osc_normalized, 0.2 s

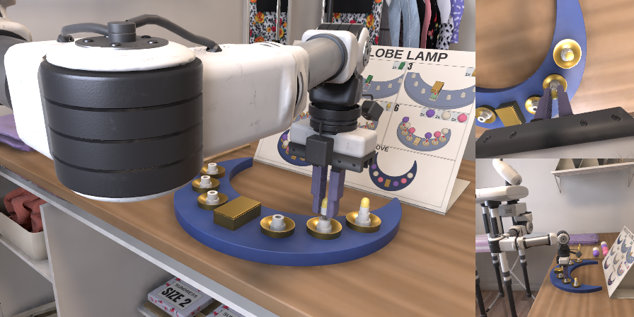R 577 -313 64, 0 0 -100, 3 -100 0, 12. Base. Camera 72 -578 337, 71 61 -34, 66 -75 1

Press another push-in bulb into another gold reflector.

[0.000, 0.000, -0.051, 0.000, 0.000, 0.000, 1.00, 0.000, 0.000, 0.000]
